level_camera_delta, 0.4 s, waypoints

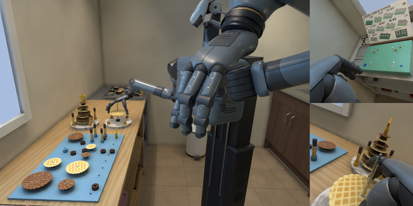R -252 508 1377, -9 92 -38, -98 -15 -13, 96, tips 20 -16 120, 32 130 107, 6 115 124, -21 131 104. L 83 120 325, 0 100 0, 73 0 69, 96, tips 17 13 122, 29 -106 123, 6 -107 125, -18 -107 121. Base. Camera 596, 0 30 95, 100 -1 0

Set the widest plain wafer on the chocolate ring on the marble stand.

R500542500500499499500t499508504i500499499m500489503r500500500 L500500500 B500500500
